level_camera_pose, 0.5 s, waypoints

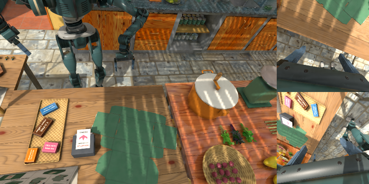R -536 641 677, 39 92 -3, -67 30 68, 110. L 3 850 798, 8 95 -29, -96 0 -28, 110. Base. Camera 1023, 10 81 57, 99 -12 0
R366660419539592497433530568110 L501713449508595471404500472110 B500500500

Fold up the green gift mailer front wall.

R369676420563578493504506600110 L501713450
